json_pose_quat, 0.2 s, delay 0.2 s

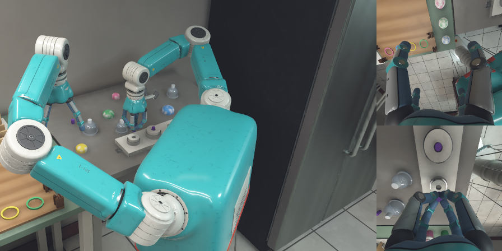R 337 -268 91, 0 1 -100, -21 98 1, 8, tips 0 -10 123, 9 0 123, 0 11 124, -12 0 123. L 412 76 301, 0 0 -100, 0 -100 0, 126, tips 0 73 123, 73 0 123, 0 -73 123, -73 0 123. Base. Camera -204 941 1023, 22 -79 -57, -94 -33 10
{"right": {"position": [0.337, -0.268, 0.091], "rotation": [0.001, 0.105, -0.994, -0.003], "gripper": 0.008, "thumb": [0.000, -0.010, 0.123], "index": [0.009, 0.000, 0.123], "middle": [0.000, 0.011, 0.124], "ring": [-0.012, 0.000, 0.123]}, "left": {"position": [0.412, 0.076, 0.301], "rotation": [0.000, 1.000, 0.000, -0.001], "gripper": 0.126, "thumb": [0.000, 0.073, 0.123], "index": [0.073, 0.000, 0.123], "middle": [0.000, -0.073, 0.123], "ring": [-0.073, 0.000, 0.123]}, "base": [0.000, 0.000, 0.000]}

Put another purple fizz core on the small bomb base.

{"right": {"position": [0.338, -0.268, 0.084], "rotation": [0.002, 0.105, -0.994, -0.003], "gripper": 0.000, "thumb": [0.000, 0.000, 0.118], "index": [-0.003, 0.001, 0.117], "middle": [0.000, -0.004, 0.115], "ring": [0.000, 0.001, 0.117]}, "left": {"rotation": [0.000, 1.000, 0.000, 0.000]}}
